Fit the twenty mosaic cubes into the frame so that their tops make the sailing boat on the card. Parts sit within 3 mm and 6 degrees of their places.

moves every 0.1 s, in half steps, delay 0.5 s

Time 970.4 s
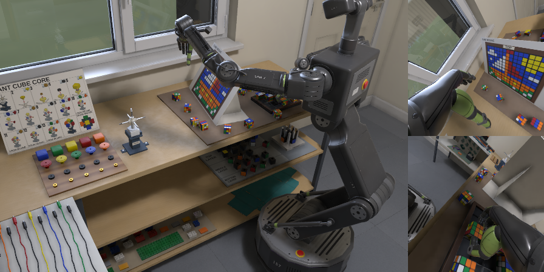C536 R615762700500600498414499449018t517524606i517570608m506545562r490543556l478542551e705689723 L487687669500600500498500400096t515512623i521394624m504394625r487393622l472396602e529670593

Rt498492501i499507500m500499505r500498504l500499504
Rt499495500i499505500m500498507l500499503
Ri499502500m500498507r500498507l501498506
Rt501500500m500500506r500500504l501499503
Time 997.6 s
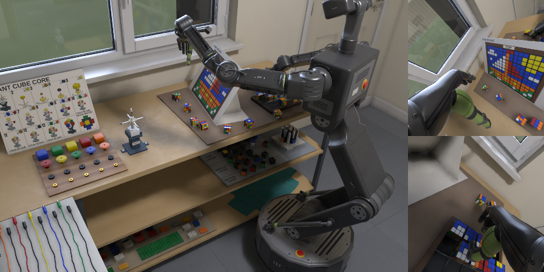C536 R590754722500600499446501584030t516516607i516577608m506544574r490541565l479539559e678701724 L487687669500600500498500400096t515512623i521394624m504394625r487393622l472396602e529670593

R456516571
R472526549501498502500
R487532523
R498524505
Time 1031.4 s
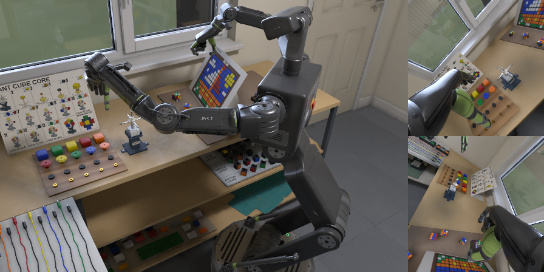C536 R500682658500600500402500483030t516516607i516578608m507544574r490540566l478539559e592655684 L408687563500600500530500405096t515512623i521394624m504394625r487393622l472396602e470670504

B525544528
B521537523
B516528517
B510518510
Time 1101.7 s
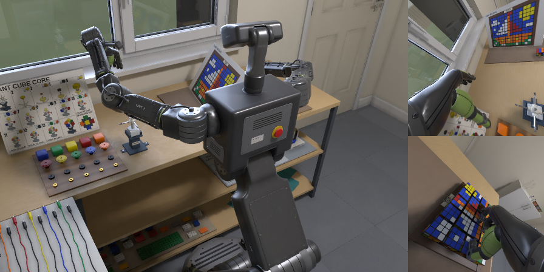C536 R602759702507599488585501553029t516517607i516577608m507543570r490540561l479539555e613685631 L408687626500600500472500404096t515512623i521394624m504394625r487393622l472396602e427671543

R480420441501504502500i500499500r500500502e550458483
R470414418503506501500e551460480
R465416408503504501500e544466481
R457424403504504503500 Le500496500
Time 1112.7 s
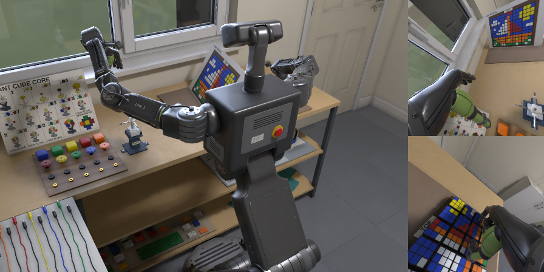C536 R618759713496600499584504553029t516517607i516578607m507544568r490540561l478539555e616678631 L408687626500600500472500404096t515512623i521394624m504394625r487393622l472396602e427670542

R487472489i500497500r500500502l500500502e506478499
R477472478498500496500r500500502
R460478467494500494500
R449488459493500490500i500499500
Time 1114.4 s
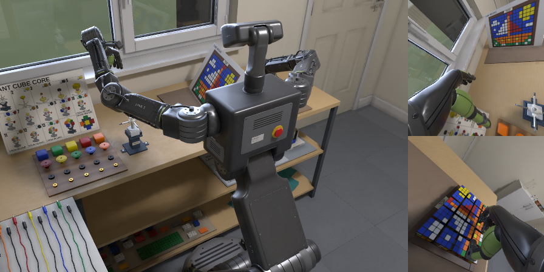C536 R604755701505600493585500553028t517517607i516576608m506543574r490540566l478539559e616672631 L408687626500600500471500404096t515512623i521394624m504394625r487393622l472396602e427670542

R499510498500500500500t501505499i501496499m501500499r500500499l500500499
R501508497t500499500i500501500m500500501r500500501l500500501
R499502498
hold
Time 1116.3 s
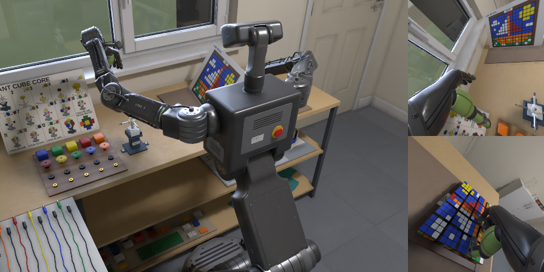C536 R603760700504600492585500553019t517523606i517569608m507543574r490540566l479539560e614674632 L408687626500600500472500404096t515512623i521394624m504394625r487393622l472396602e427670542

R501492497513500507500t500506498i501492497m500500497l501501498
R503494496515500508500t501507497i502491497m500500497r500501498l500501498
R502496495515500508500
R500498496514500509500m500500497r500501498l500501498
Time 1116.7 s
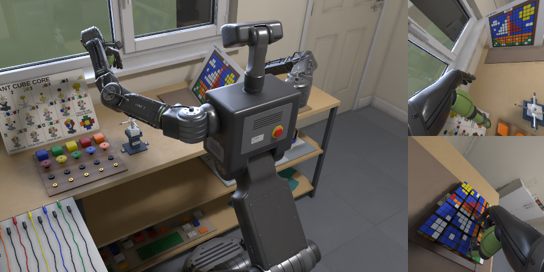C536 R603760701504600492585500553018t517523606i517569608m506543570r490540562l479539556e614674632 L408687626500600500471500404096t515512623i521394624m504394625r487393622l472396602e427670543

hold
R501500497
R501500497m500501499r499501499l500501499
hold
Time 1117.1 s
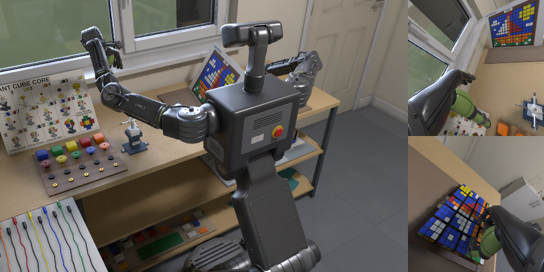C536 R603759701499600502585500553018t517523607i518569608m506543566r490541559l479541553e619673630 L408687626500600500471500404096t515512623i521394624m504394625r487393622l472396602e427670542

hold
Rt500505498i500493497r500501499
Rt500502499i500498499r501500500
Rt500499500i500501500r500499500
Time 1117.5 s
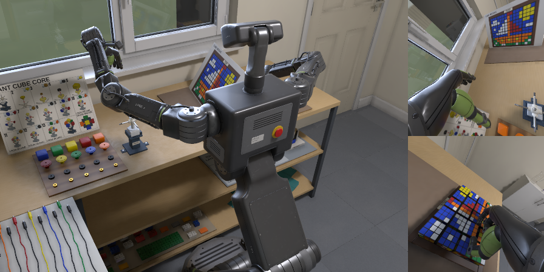C536 R603760701496600506585500553018t517523607i518569608m506544564r490541557l478541552e622673629 L408687626500600500472500404096t515512623i521394624m504394625r487393622l472396602e427670543

Rt499496500i500503500
Rt499494501i500505500
Rt499496500i499506500m500499505r500500502l500499501
Rm500500506r500499506l501497504
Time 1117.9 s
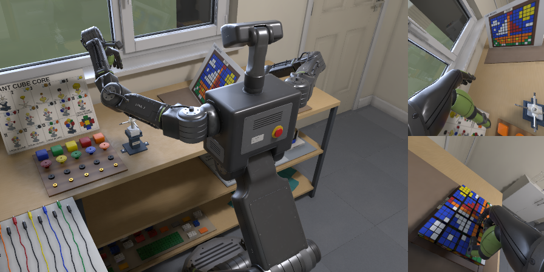C536 R603760701496600506585500553018t517523607i517569608m506544563r490542556l478542551e622673629 L408687626500600500471500404096t515512623i521394624m504394625r487393622l472396602e427670543

Rm500500506r500500505l501498506
Rm500500506r500500503l500499503
Rr500500502l500500502
Rm500500503r500500502l500500502
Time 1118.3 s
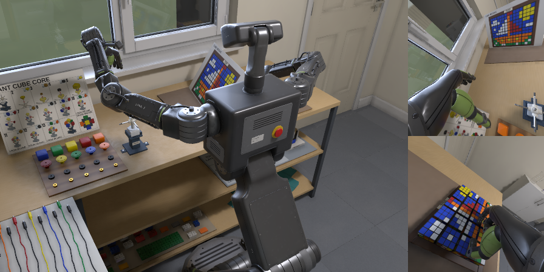C536 R603760701496600506585500553025t517519607i517573608m506544563r490541557l478542551e622673629 L408687626500600500472500404096t515512623i521394624m504394625r487393622l472396602e427670543

R498496496r500500502
R498494496m500500501r500500502l500500502
R499494498503500501500r500500502
hold
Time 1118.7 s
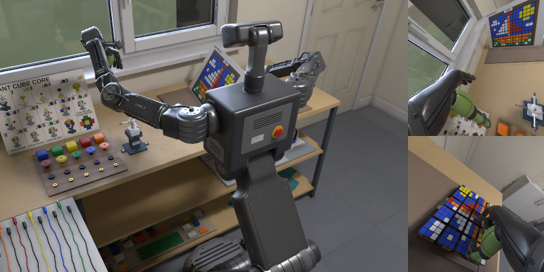C536 R603760701496600506585500553027t516518607i517576608m506544572r490541562l478540556e622673629 L408687626500600500472500404096t515512623i521394624m504394625r487393622l472396602e427670543

R501496497500500500500
hold
hold
R500474496
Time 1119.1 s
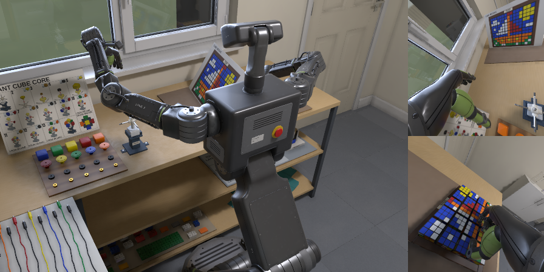C536 R603759700496600506585500553027t516518607i517576608m506544574r490541565l478540559e622672629 L408687626500600500472500404096t515512623i521394624m504394625r487393622l472396602e427670543

R502450495497500499500
R508430489494500497500
R514420484493500495500e522468486
R517418480493500495500e524470485
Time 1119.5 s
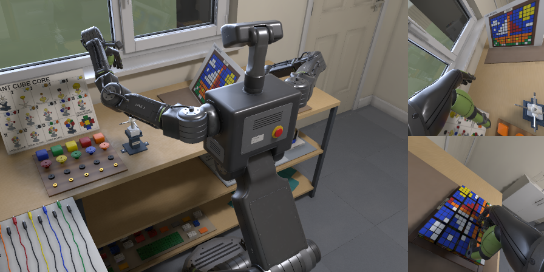C536 R603759701495600506585500553027t516518607i517576608m506544574r490541566l478540559e622672629 L408687626500600500472500404096t515512623i521394624m504394625r487393622l472396602e427670543

R517424480493500495500e525476482
R514440484e517484489
R510456488e511488492
R505476493
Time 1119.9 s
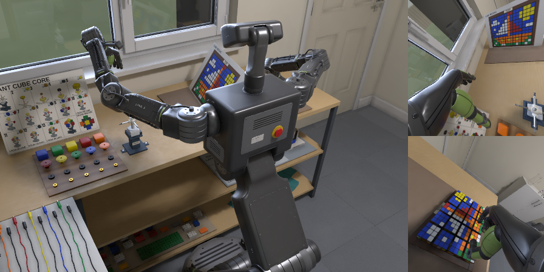C536 R605748699497600504585500553027t516518607i517576608m506544574r490541566l478540559e626669627 L408687626500600500471500404096t515512623i521394624m504394625r487393622l472396602e427670542

hold
hold
hold
hold
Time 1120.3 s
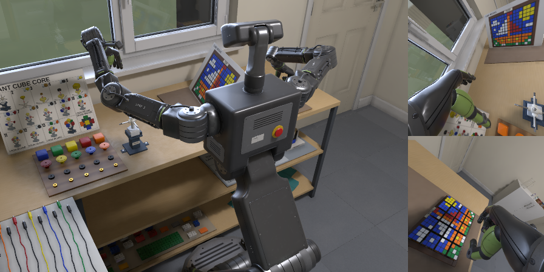C536 R608733696500600500585500553027t516518607i517576608m506544574r490541566l478540559e631664623 L408687626500600500472500404096t515512623i521394624m504394625r487393622l472396602e427670542

hold
hold
hold
hold
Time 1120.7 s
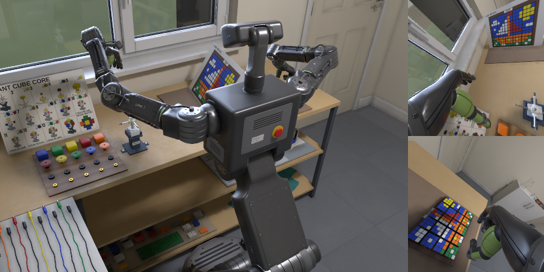C536 R609732695500600500585500553027t516518607i517576608m506544574r490541566l478540559e633663622 L408687626500600500472500404096t515512623i521394624m504394625r487393622l472396602e427670543

hold
hold
hold
hold
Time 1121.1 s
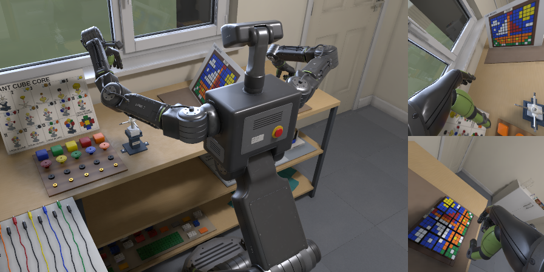C536 R609732695500600500585500553027t516518607i517576608m506544574r490541566l478540559e633663622 L408687626500600500471500404096t515512623i521394624m504394625r487393622l472396602e427670543

done
